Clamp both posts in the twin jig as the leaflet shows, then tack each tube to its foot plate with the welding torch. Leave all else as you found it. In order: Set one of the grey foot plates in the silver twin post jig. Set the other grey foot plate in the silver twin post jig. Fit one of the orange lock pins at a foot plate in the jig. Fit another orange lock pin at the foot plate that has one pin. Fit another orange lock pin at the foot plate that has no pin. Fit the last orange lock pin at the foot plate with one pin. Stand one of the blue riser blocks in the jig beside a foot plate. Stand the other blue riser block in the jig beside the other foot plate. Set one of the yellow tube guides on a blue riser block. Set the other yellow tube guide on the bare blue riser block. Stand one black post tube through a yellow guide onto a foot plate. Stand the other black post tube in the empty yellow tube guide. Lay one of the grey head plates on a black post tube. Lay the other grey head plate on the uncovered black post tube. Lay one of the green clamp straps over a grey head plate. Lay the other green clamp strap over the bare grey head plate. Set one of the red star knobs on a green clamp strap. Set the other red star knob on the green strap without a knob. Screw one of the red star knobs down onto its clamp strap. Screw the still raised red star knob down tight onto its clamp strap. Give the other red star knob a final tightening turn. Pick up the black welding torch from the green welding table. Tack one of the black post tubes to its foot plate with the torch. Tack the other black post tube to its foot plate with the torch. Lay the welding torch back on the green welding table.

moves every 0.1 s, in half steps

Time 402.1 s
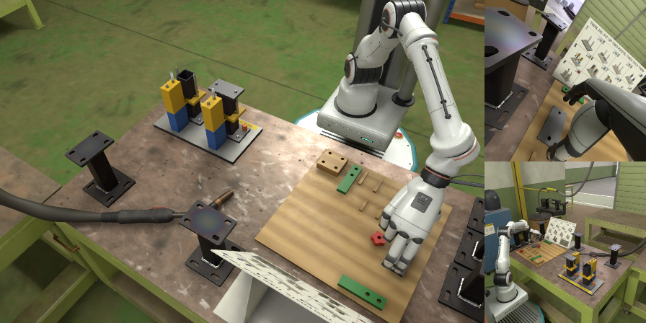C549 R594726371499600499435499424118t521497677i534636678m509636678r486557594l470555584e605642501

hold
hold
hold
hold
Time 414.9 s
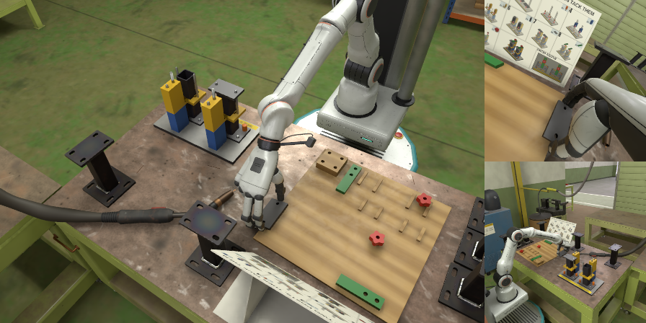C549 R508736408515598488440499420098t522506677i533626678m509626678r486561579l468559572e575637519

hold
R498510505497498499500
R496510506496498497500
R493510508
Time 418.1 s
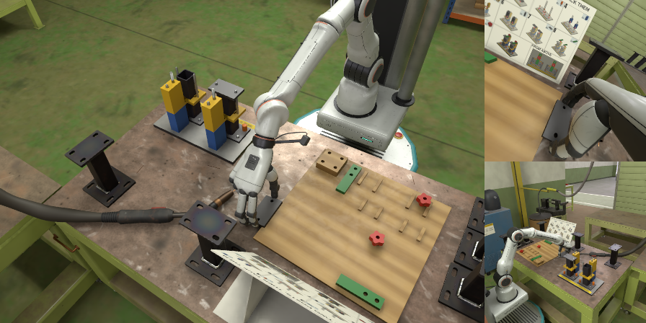C549 R503737412513598488440498420098t521506676i534626678m510626677r486561579l468559572e574637519

Rt500511500m500494500
hold
Rt500510500m500495500
Ri499495500
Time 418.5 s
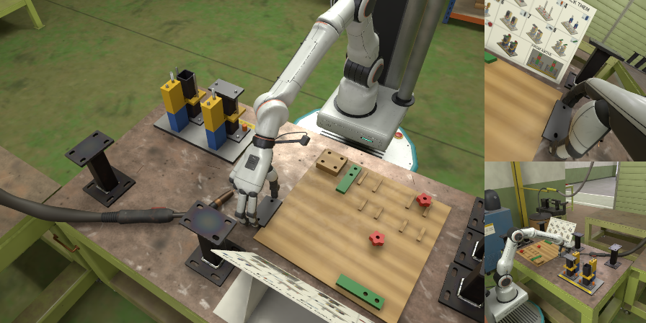C549 R503737412513598488440498420098t521506676i534626678m510626677r486561579l468559572e574637519

Rt500509500
hold
Rt500508501i499496501m499496501
Rr499500500l501500501
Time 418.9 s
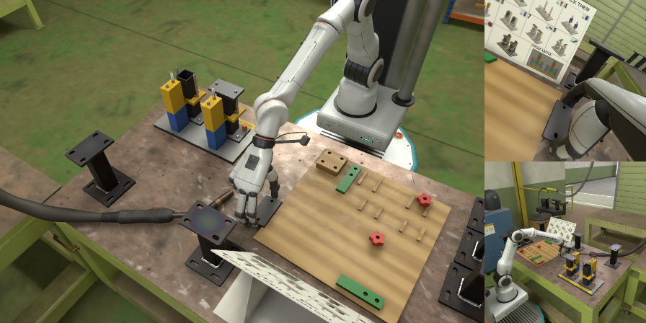C549 R503738412513598488440498420099t521506676i534626678m510626677r486561579l468559572e574637520

Rt501507501m500497500r500499501
Rt501511501i499494500m500495500
Rt501514500i499493500m500493499
hold
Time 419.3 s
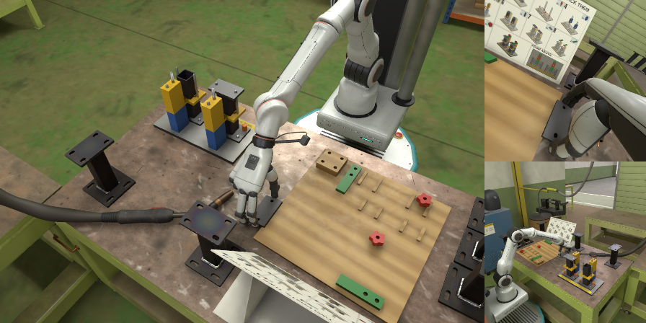C549 R503737412513598488440498420098t521506677i534625678m510626677r486561580l469559573e574637520

Rt500514500i499493500r499501499
hold
hold
hold
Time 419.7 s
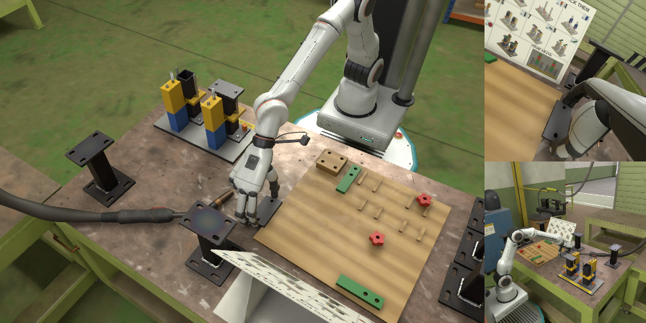C549 R503737412513598488440498420098t521506677i533625678m510626677r485561580l469559573e574637520

hold
hold
hold
hold
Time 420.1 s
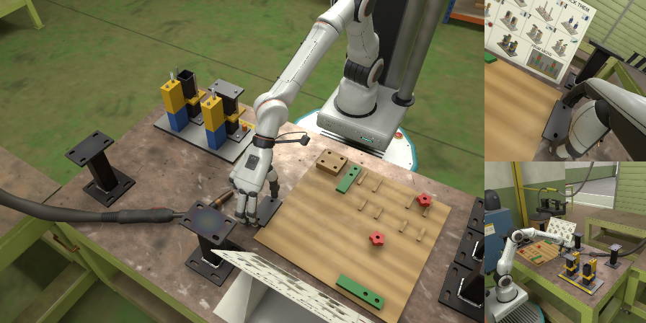C549 R503737412513598488440498420098t521506677i533625678m510626677r485561580l469559573e574637520

hold
hold
hold
hold
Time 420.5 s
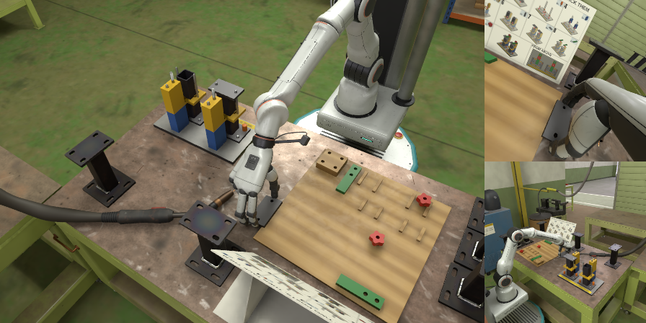C549 R503737412513598488440498420098t521506677i533625678m510626677r485561580l469559573e574637520

hold
hold
hold
R501490502503500501500t500512500i499494500m500494500
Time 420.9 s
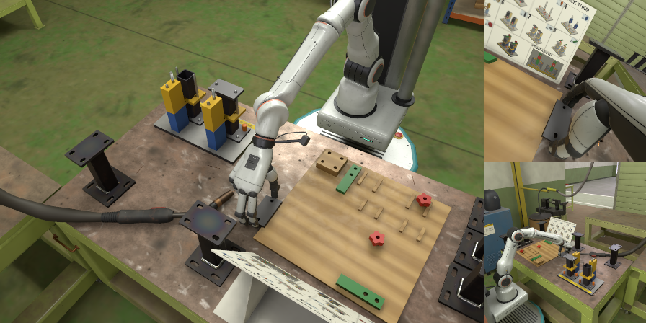C549 R503737412513598488440498420098t521506677i533625678m510626677r485561580l469559573e574637520

R503476501504500505500t500505500i500497500m500498500
R505474497508496512500t500499500i500501500m500501500
R509484496513494518500t500493500i501505500m500505500r500500501l500500501
R509502496513494518500t500489500i500509500m500509500r500500504l501498505
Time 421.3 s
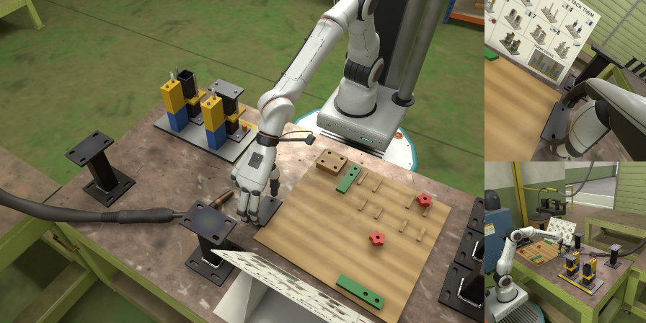C549 R504734412506600494442499419097t521507677i533625678m510626677r485561580l469559573e577636520

R506516495511496513500i500507500r500497508l501498504
R502524499505498506500r500498505l501498508
R501522502m499501501r501496506
R502512504r501497505l501499506
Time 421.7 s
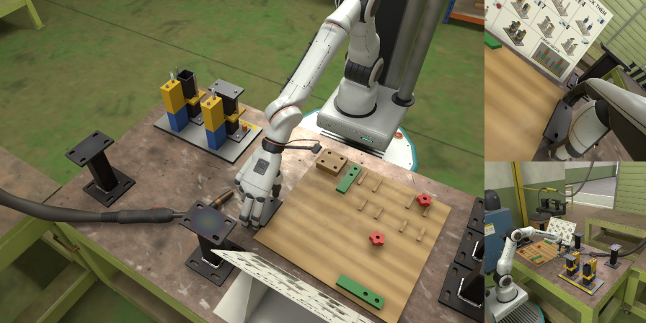C549 R504738411500600499443499418111t521500677i533632678m509633677r486558588l469556581e577637518

R501504502l501500502
Rt501500500r500500503l501500502
Rm500501500
Rt501502500m500499500r499501502
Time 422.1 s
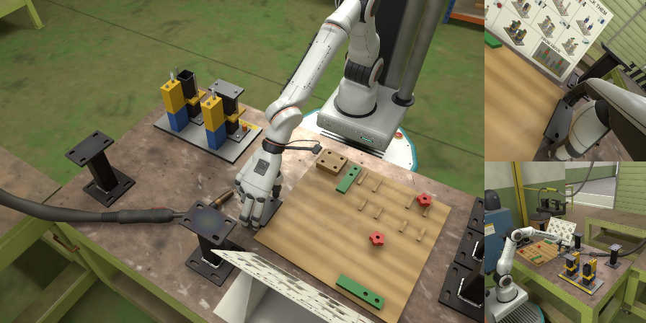C549 R504738411500600498444498418111t521500676i533632678m509632678r486556593l470556584e577636518

Rt501507500i500494500m500495500
Rt500511500i500490500
Rt500506500i500496500m500495500
R501502502500500500500t500501500i500501500m500495500
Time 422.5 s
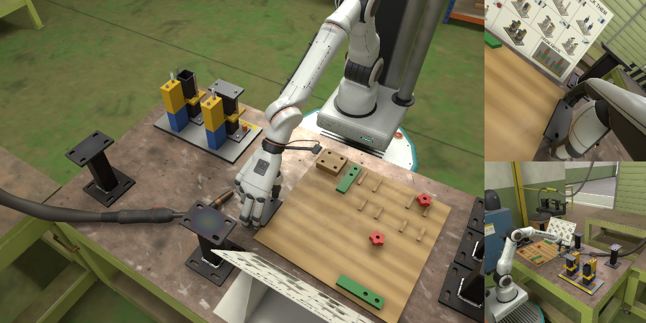C549 R504738411500600499443499418102t521505676i534627678m509629678r486557594l470556585e577637518

Rm500495500
Rt500503500m500499500
R501492502t501521500i500491500m500492499r500501498l500500498
R501478502t502537498i499483500m500484498r500500496l500500496
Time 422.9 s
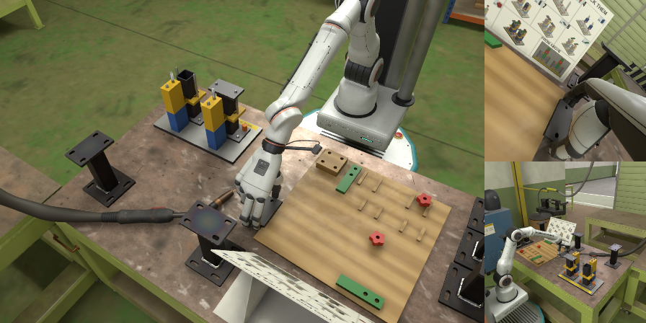C549 R504738411500600499444499417100t521506676i534627678m509627678r486557593l470556584e577637518

R501468502t502546495i499478499m499478497r500500496l501500496
R501464502t502544495r500500496l501501496
R501474502i498478499m499477497r500500496l501501496
Rt502542495m500479497r500501496
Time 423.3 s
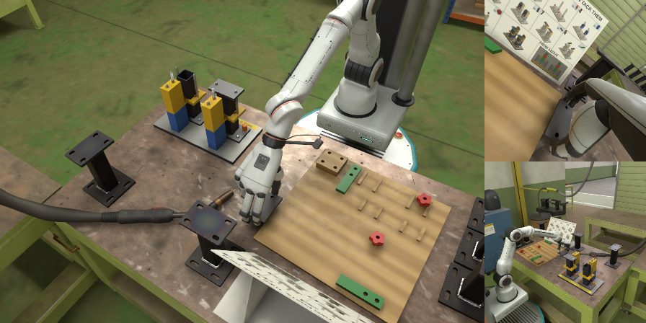C549 R504733411500600499443499418097t521508677i533626678m509626678r486557588l470557579e578636519

Rt502540496i499480500m500480498r500501496l500501497
Rt502538497i499481500m500481498r500501496l500501497
Rt502536497i499482500m500482498r500501496l500501497
Rt502535497i499483500r500501497l500501497
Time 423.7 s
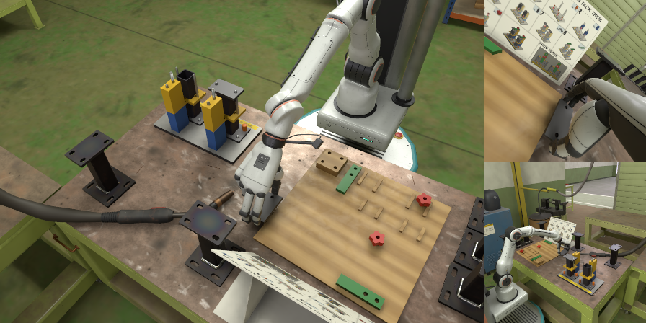C549 R504733411500600499443499418098t521507677i534626678m509626678r486558583l469558575e578636519

Rr500502497
R500496500l500501498
hold
Rr499502499
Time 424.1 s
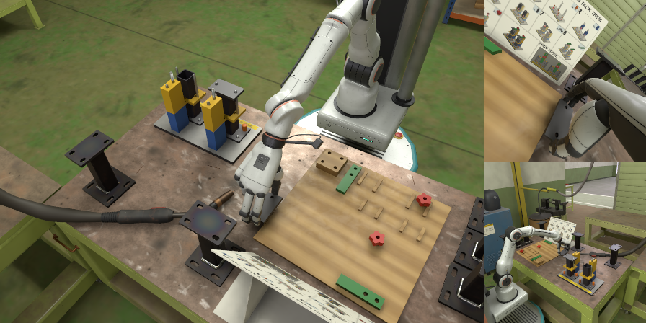C549 R504733411500600499443499418098t521507677i534626678m509626678r486560580l469560572e578636519

hold
hold
hold
hold
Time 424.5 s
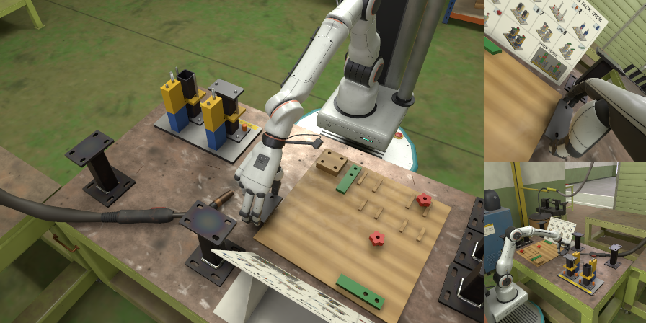C549 R504733411500600499443499418098t521507677i534626678m509626678r486561579l469560572e578636519

hold
hold
hold
hold
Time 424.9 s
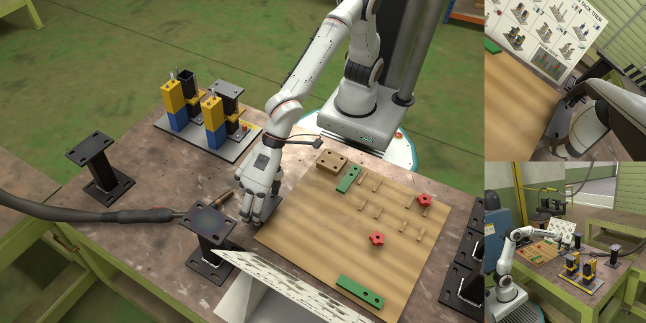C549 R504733411500600499443499418098t521507677i534626678m509626678r486561579l469560572e578636519

hold
hold
hold
hold
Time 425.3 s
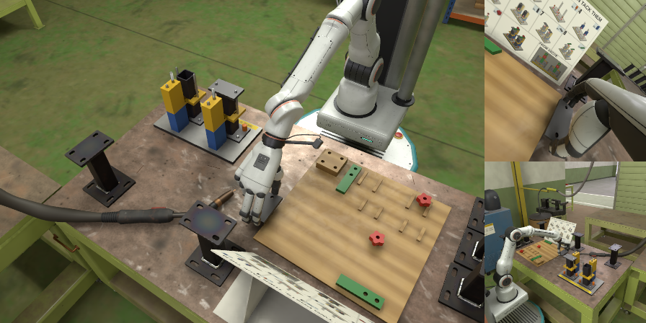C549 R504733411500600499443499418098t521507677i534626678m509626678r486561579l469560572e578636519

hold
hold
hold
hold
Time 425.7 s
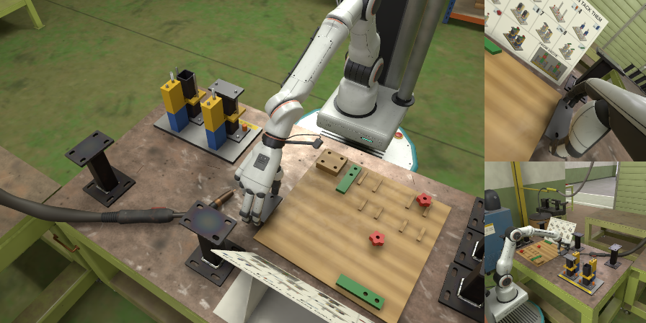C549 R504733411500600499443499418098t521507677i534626678m509626678r486561579l469560572e578636519

hold
hold
hold
hold
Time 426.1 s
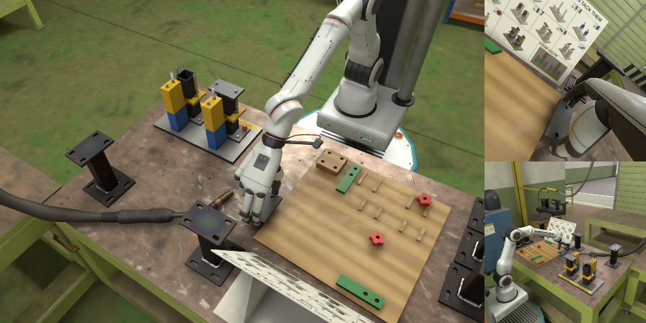C549 R504733411500600499443499418098t521507677i534626678m509626678r486561579l469560572e578636519

hold
hold
R494482514500504500500
R485468528500510500500
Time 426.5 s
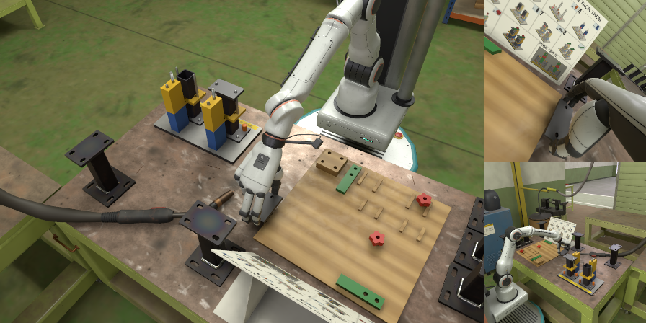C549 R504732412500600499442499418098t521507677i534626678m509626678r486561579l469560572e578635520

R474452542501516502500
R468442553504522503500
R464432562506528504500
R459426567506532504500
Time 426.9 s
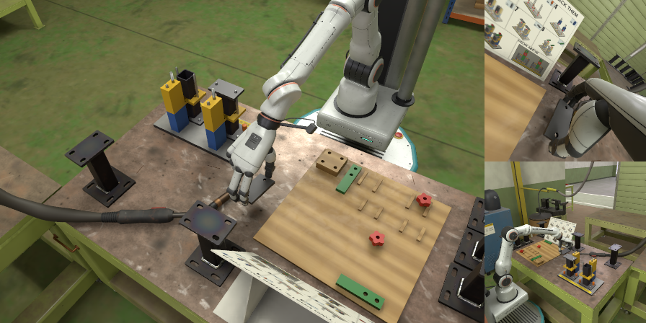C549 R497721423498600501430499429098t521507677i534626678m509626678r486561579l469560572e582632526

R457424568507534505500
R459426567509534505500
R457426568509534505500
R457426568509534505500
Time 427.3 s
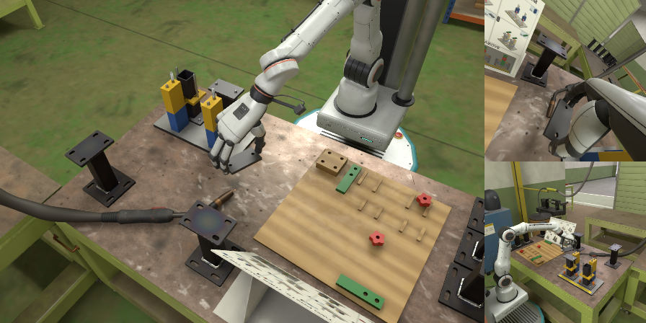C549 R487706438496600505414499449098t521507677i534626678m509626678r486561579l469560572e585631531

R457426568509532505500
R457426570509532505500
R457426570508532503500
R457430570507530501500
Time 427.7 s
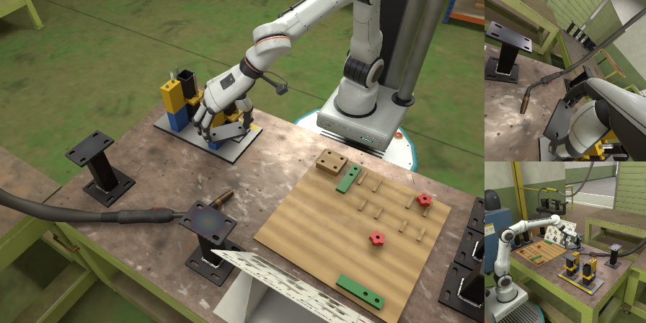C549 R478691452496599510404499471098t522507677i534626678m509626678r486561579l469560572e584631532

R454432574506530499500
R454434578506530499500
R453438581505530497500
R454446583505530497500
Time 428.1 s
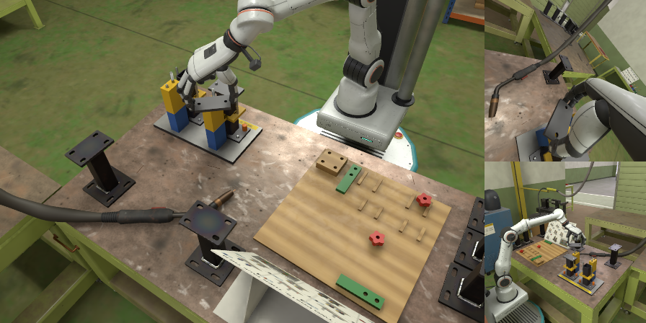C549 R467677469500599513400501494098t522507677i534626678m509626678r486561579l469560572e579632531

R454458587505530497500
R453466594504532498500
R455478598504534500500
R455488600504534500500
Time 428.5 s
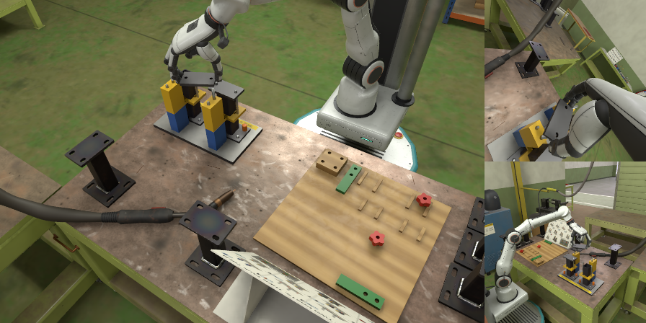C549 R457670488505599514402502518098t522507677i534626678m509626678r486561579l469560572e572634531

R457496599505534502500
R458504601505534502500
R458512596505534502500
R459522594505532502500
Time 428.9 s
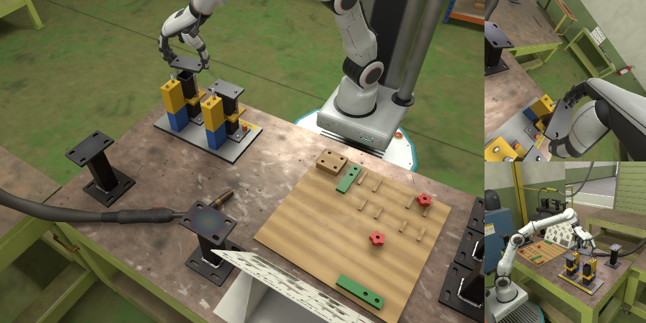C549 R448672509508599514410501543098t522507677i534626678m509626678r486561579l469560572e564637532

R466532577503526501500
R478540555503520501500
R489536528
R497530508
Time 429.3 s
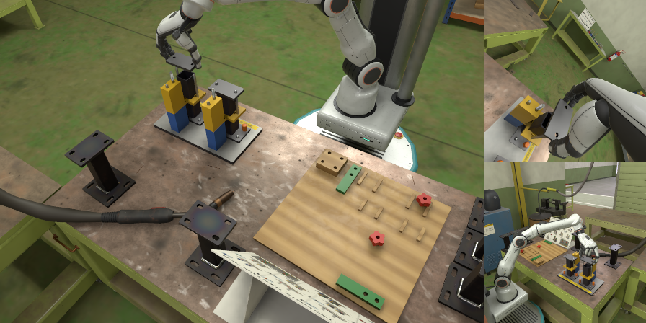C549 R442680521510599514417500556098t522507677i534626678m509626678r486561579l469560572e560639534

R502514499
hold
hold
hold
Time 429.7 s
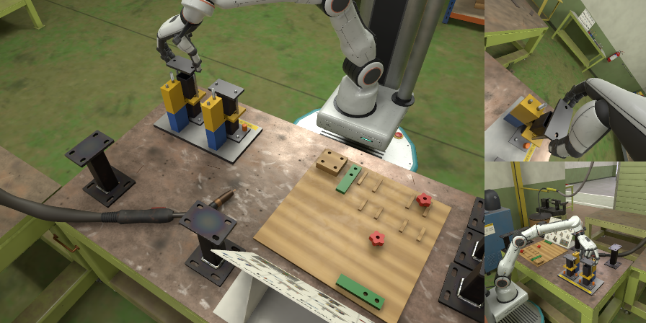C549 R442682521509599514417500555098t522507677i534626678m509626678r486561579l469560572e561639534

hold
R504496500
hold
hold
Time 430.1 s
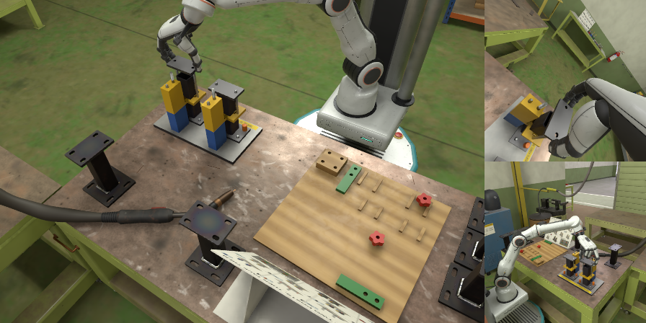C549 R442682521509599514417500555098t522507677i534626678m509626678r486561579l469560572e561638534

R502494499
hold
hold
hold
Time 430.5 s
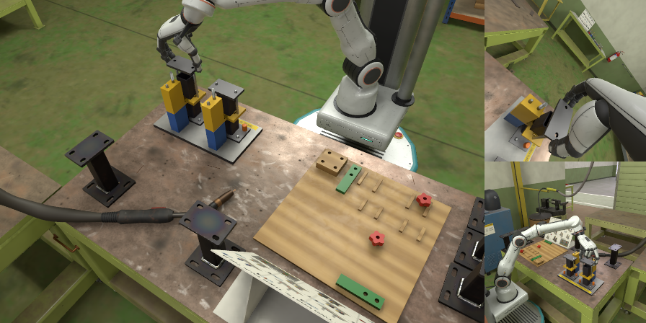C549 R442682521509599514417500555098t522507677i534626678m509626678r486561579l469560572e561638534

R503496501
hold
hold
hold
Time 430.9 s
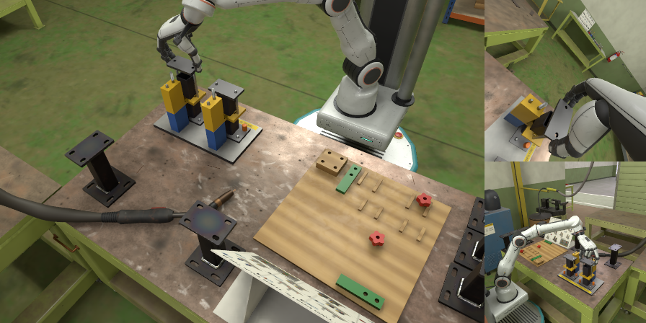C549 R442682521509599514417500555098t522507677i534626678m509626678r486561579l469560572e561638534

hold
hold
hold
hold
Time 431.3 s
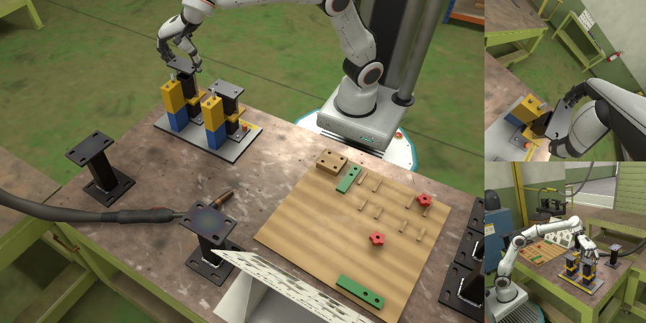C549 R442682521509599514417500555098t522507677i534626678m509626678r486561579l469560572e561638534

hold
hold
hold
hold
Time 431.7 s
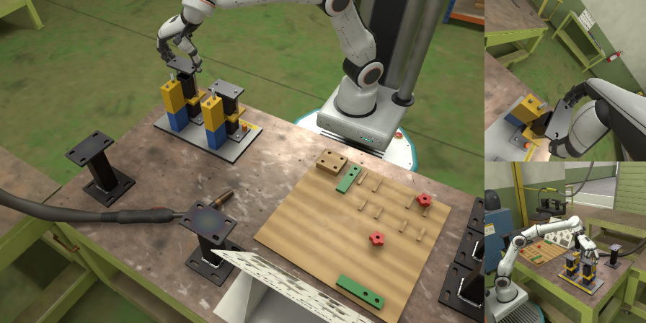C549 R442682521509599514417500555098t522507677i534626678m509626678r486561579l469560572e561638534

hold
Rt501534497m499483498
hold
hold
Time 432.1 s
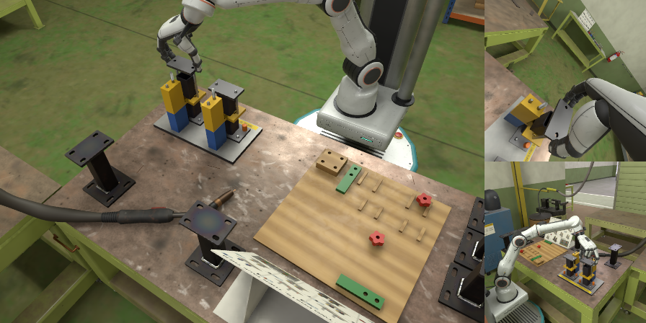C549 R442682521509599514417500555098t522507677i534626678m509626678r486561579l469560572e561638534

hold
hold
hold
R503502501498502501500
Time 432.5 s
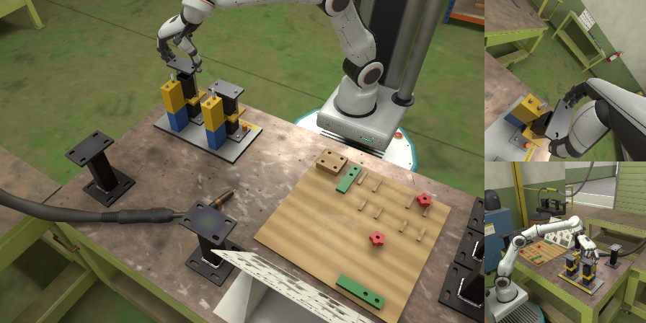C549 R442682521509599514417500555098t522507677i534626678m509626678r486561579l469560572e561638534

R503506501
R501508502499500503500
R501506502
R504506503
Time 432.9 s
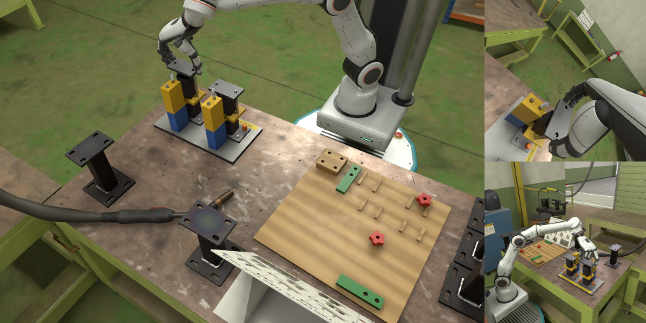C549 R442685521508599514417499556098t522507677i534626678m509626678r486561579l469560572e562638534

R503506501
R503506501
R503506501
R503504501
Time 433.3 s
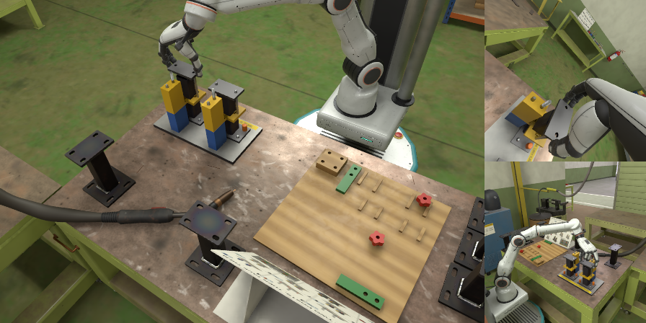C549 R442687521508599514417499556098t522507677i534626678m509626678r486561579l469560572e562638534

R502504499
R502502499
hold
hold
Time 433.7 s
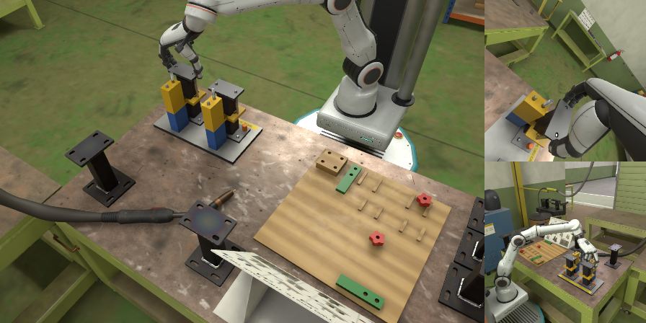C549 R442689521508599514417499556098t522507677i534626678m509626678r486561579l469560572e562638534

hold
R503504501
R503514501
R503512501
